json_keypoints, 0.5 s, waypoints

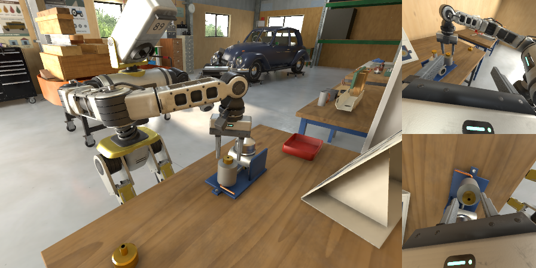R 513 6 992, 0 0 -100, -86 -51 0, 50. L 272 212 1146, 44 -88 -19, -90 -44 -4, 110. Base. Camera 808 -442 1317, -60 67 -43, 74 67 0
{"right": {"points": [512.9, 6.1, 1112.4, 542.8, 23.5, 992.2, 482.4, -12.0, 992.5]}, "left": {"points": [219.6, 317.2, 1168.3, 213.6, 183.1, 1143.6, 330.4, 240.0, 1148.5]}, "base": [0.0, 0.0, 0.000]}

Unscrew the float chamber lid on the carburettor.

{"right": {"points": [512.8, 6.0, 1098.4, 542.8, 23.4, 978.3, 482.4, -12.0, 978.4]}, "left": {"points": [219.6, 317.2, 1168.3, 213.6, 183.1, 1143.5, 330.4, 240.1, 1148.6]}, "base": [0.4, 0.0, 0.000]}
